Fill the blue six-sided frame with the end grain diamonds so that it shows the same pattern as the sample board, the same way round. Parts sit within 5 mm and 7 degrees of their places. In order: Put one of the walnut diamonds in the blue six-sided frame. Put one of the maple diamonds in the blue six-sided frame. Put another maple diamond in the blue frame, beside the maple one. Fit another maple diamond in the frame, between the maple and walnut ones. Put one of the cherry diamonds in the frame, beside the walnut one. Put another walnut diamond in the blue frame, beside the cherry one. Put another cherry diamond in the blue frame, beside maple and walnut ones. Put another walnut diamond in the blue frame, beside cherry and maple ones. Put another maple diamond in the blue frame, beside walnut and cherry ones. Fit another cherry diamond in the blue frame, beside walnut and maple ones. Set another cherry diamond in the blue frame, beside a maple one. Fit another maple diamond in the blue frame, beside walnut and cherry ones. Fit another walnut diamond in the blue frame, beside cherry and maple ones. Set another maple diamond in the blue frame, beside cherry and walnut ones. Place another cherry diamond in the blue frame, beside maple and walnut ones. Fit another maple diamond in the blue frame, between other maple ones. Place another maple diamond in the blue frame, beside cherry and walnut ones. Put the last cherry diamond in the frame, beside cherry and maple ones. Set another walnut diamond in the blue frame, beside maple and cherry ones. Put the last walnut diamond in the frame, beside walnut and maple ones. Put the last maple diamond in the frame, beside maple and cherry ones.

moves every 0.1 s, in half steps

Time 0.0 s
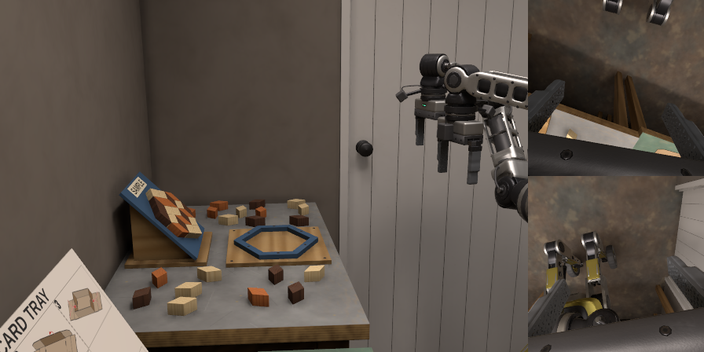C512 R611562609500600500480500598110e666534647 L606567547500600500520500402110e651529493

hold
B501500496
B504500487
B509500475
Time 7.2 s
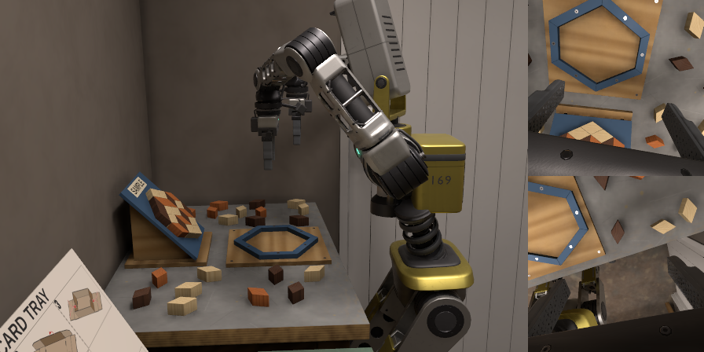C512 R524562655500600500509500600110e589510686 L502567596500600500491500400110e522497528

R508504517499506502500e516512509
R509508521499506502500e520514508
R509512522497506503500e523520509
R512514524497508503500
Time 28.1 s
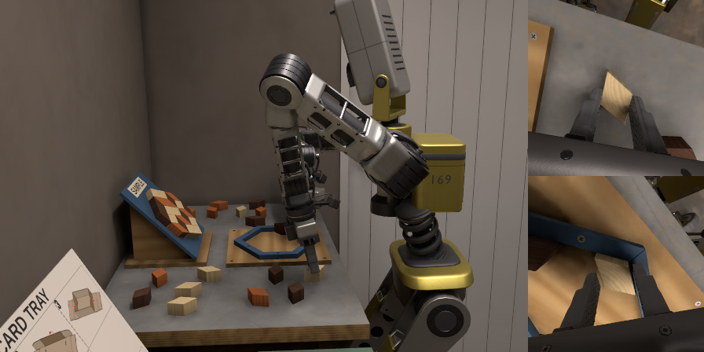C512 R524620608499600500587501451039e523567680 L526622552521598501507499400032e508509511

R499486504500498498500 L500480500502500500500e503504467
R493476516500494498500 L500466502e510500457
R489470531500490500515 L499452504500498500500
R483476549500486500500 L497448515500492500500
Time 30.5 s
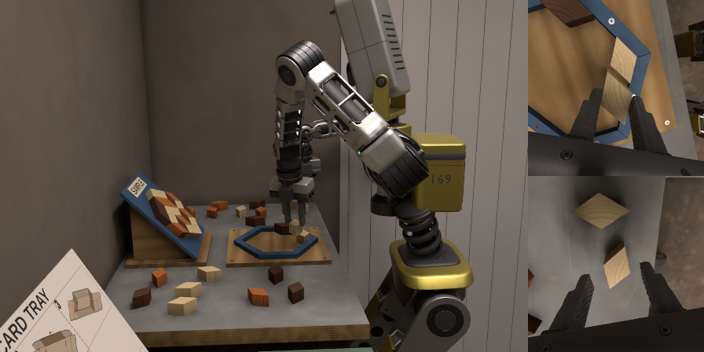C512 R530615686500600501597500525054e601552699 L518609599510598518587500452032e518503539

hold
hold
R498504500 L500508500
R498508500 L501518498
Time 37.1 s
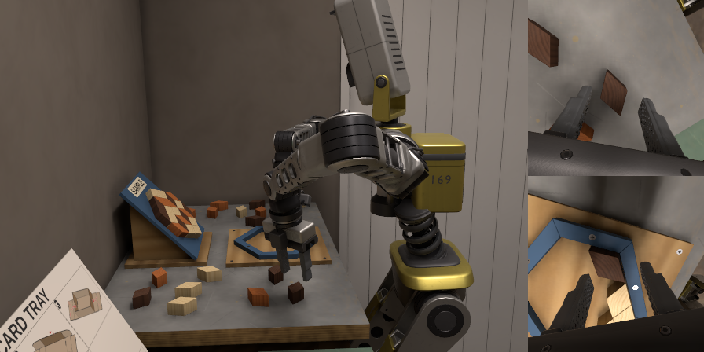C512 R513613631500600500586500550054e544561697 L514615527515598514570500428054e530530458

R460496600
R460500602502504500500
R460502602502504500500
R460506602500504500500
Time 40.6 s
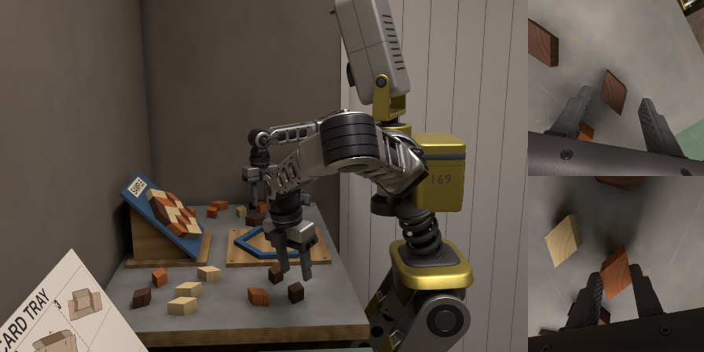C512 R495617679500600501590500544032e563559703 L514615527514598514570500428054e530530459

R504450483500508500500
R509454467500514500500
R513468450500522500500
R516480437500530500500
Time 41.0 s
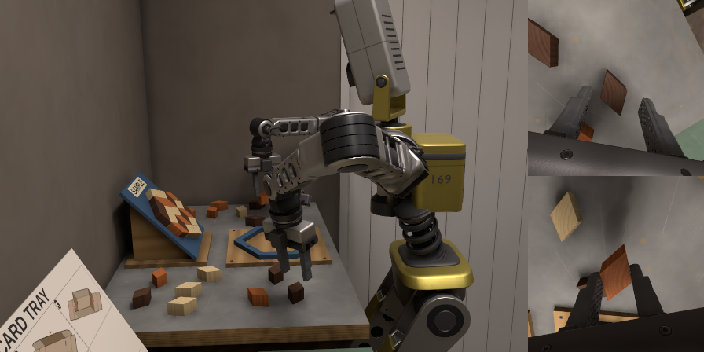C512 R497608670499600501595500531032e562557703 L514615527515598514570500428054e530530459

R517488432500532500500
R519492430500532498500
R518496428498534499500
R518498426498534500500
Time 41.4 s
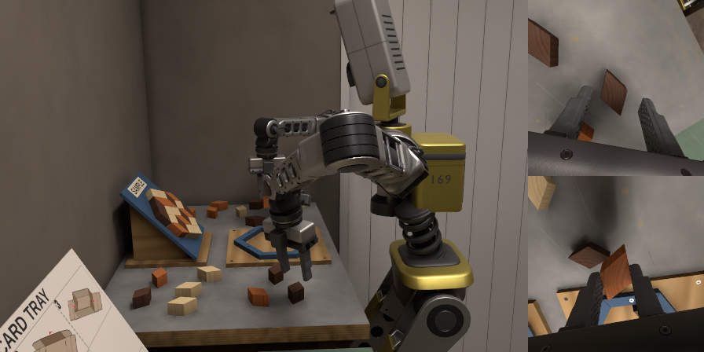C512 R501607654500600501600500506032e557558701 L514615527515598514570500428054e530530459

R518500428500534500500
R518500428500534500500e455500484
R518502428500534500500e453494482
R518504428500534500500e450498479
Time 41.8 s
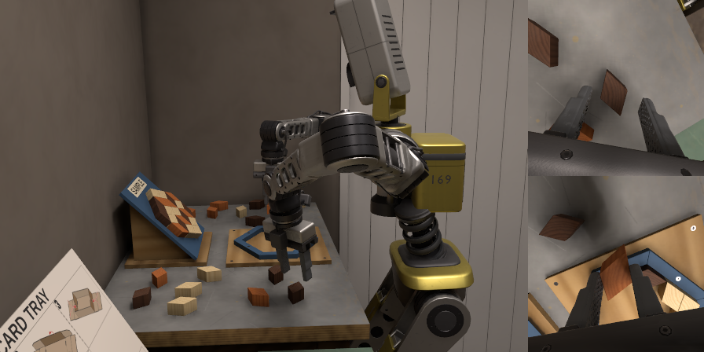C512 R505607638500600501598501480032e547558698 L514615527515598514570500428054e530530459

R521506430498534500500e448508471
R519508430498532500500e448508471
R516510437500530498500
R514508445500526498500
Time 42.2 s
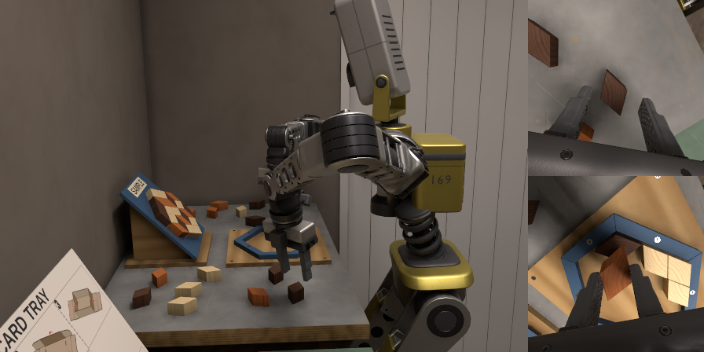C512 R509609623500600501591500458032e534559691 L514615527515598514570500428054e530530459

R509506461498518500500
R507504478498510500500
R504502491500506500500
hold
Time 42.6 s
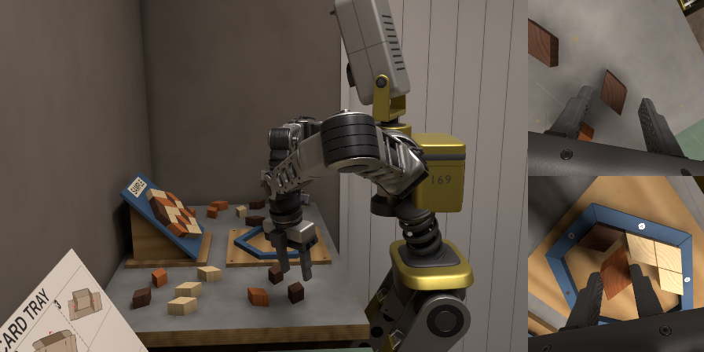C512 R510609618500600501587500451032e530560687 L514615527514598514570500428054e530530459

hold
R500500500
R500502500
R500508500500498500500 L500504502
R499516502 L500510502500502500500e493512497
R499524502 L500516500500504498500e489520498
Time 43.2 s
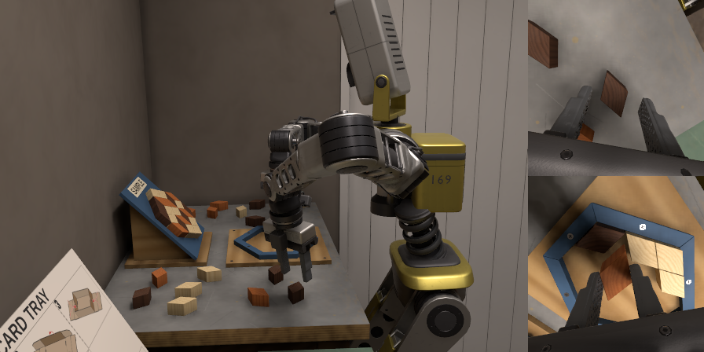C512 R510611619500600501588500452032e530561688 L514616527515598514569500428054e529532458

R500528500 L500522500e489516498
R504528501 L500524502e489518498
R507524504 L500522500e493520497
R510516506 L500516500e497516495
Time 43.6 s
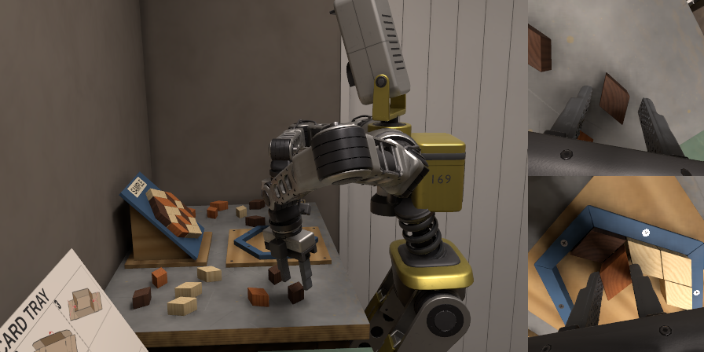C512 R511617619500600501588500452032e531563688 L514621527516598514568499427054e527536458

R512510506 L500510500e499514494
L500506500e499508496
Le500502500
R500500500
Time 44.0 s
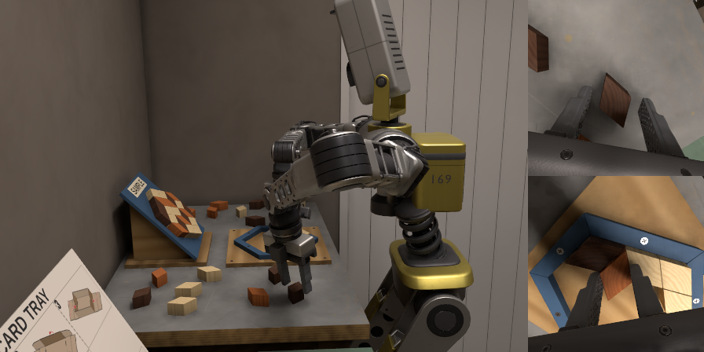C512 R512619620500600501588500452032e532564689 L514623527515598514568499427054e527538458

hold
hold
hold
R500500500500500500503 L500500500500500500475
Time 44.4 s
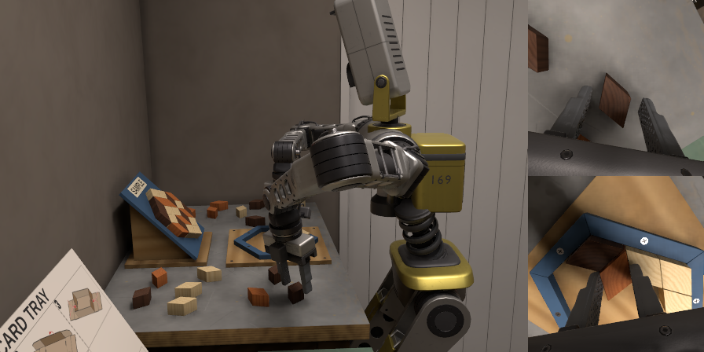C512 R512619620500600501588500452034e532564689 L514622527516598514568499427054e527538458

hold
hold
hold
R500496500 L500496500
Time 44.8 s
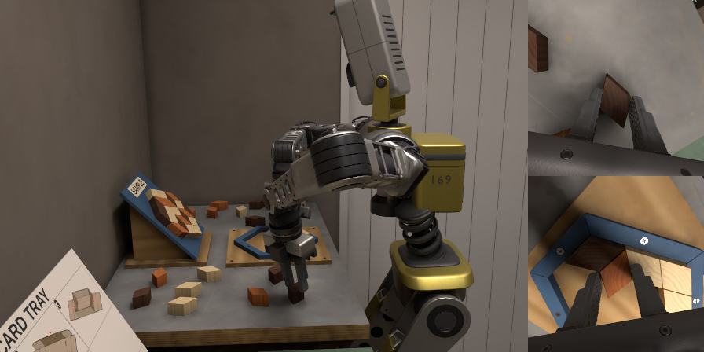C512 R512619620500600501588500452035e532564689 L514622527516598514568499427032e527538458

R499490502 L500486500502500501500
R494482508500498498500 L499472502e517508486
R487472515500496498500 L499458504500498500500e517512484
R473474527500496500519 L501452512500490500500e509504496
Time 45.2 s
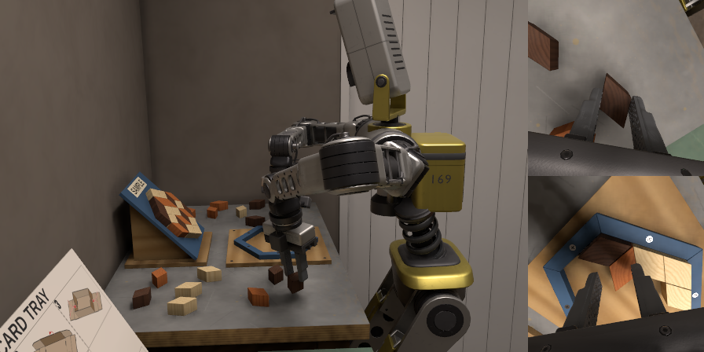C512 R510614622501600500589500454035e533562690 L514615528515598515570501428032e530539456

R462482540498494500500 L498452525500478500500e498502500
R454490550498490500500 L496462544500468500500e475500516
R446494558500490500500 L496476563500464498500e451484536
R442496561500490500500 L496486579500464498500
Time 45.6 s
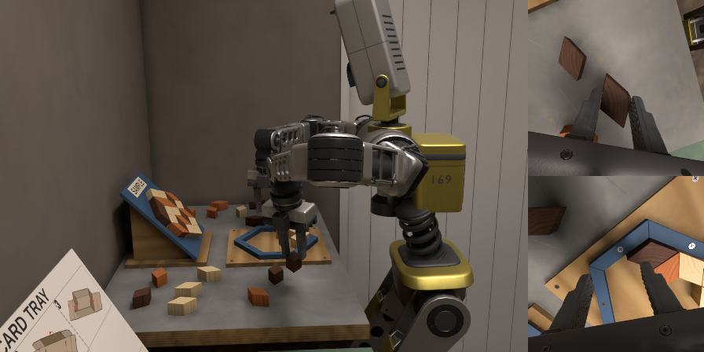C512 R501612632501600500591499459054e539560694 L513608537511598517583500444032e524538460

R441496563500490502500 L494490590500462500500
R441498563500490502500 L495494594502462501500
R441500563500490500500 L493496594502464500500e439464590
R443500563500490500500 L493496594502464500500
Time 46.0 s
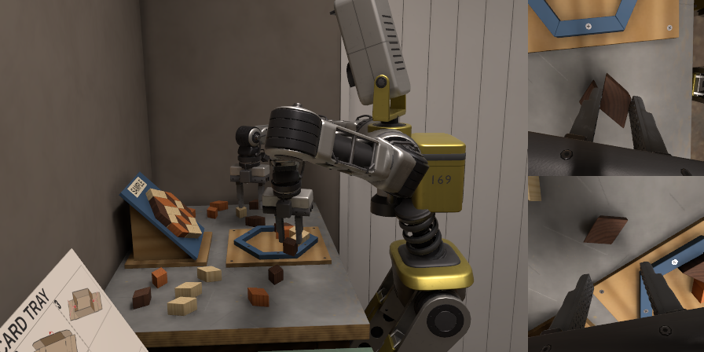C512 R486611648501600499594499467054e541560695 L512606560506598520596500473032e509529478

R443502563500490502500 L493496594500462502500
R440502561502490501500 L493500594500462502500
R440504561502490501500 L493502594502462500500
R441506563500490502500 L493502594502462500500e481482603
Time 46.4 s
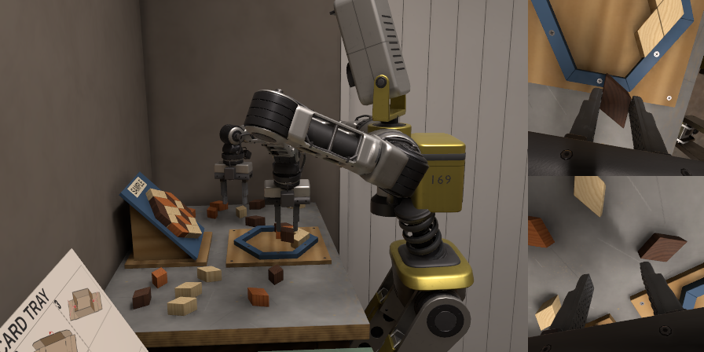C512 R473612662501600500597499474054e539560694 L511607581500598521600500502032e501524502

R441508563500490500500 L493504594502464500500e489484605
R442508561500490500500 L493506592500464502500e495492602
R444510560500490502500 L492508588500462502500e500500597
R449510555500490502500 L494508579502462500500e508498586
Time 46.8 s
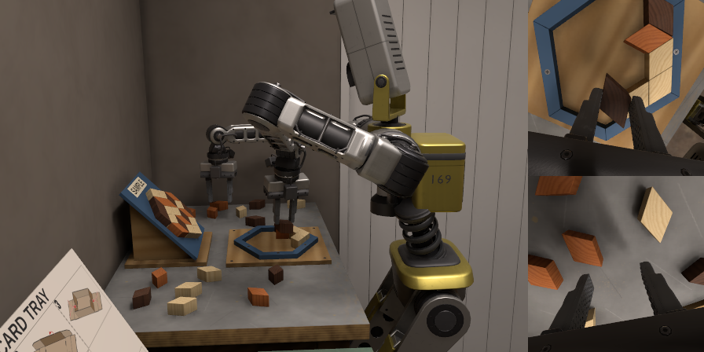C512 R461614676501600499598499482054e533560690 L510608601494598519595500530032e500523525

R457508545500492502500 L495506567502462500500e511500573
R468506530502494501500 L495504548500468502500
R480504519502496501500 L497504530500476502500
R488502511 L497502515500484500500
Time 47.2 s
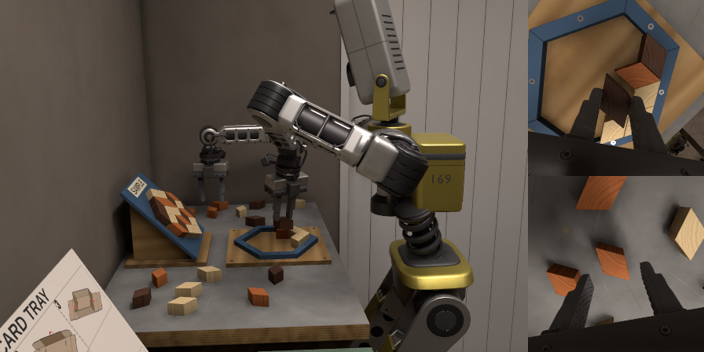C512 R455615683500600500599500486054e527560685 L510609611489598518587501550032e502523538

hold
hold
hold
hold
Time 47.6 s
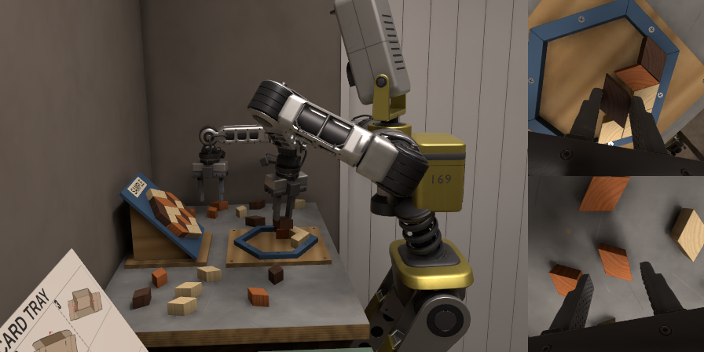C512 R455615683500600500599500486054e527560685 L510609611489598517586500551032e502523539

R500504500 L500508500
R500508500500498500500 L500516500500500498500
R500516500 L500524500
R500522500 L500528500
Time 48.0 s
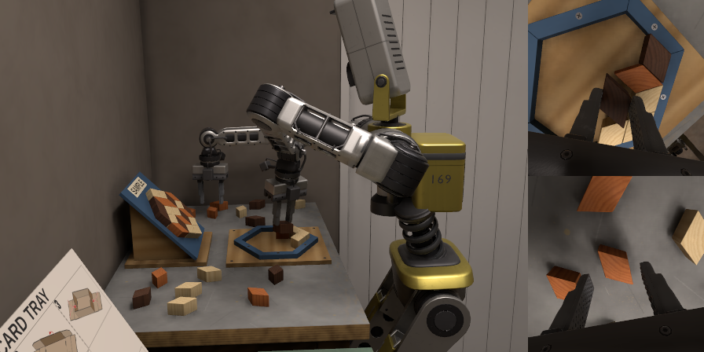C512 R454618683500600500599500487054e527561685 L510613611490598517586500551032e502525540

R500524500 L502528501
R500524500 L507524504
R500518500 L510518506
R500510500 L510510506
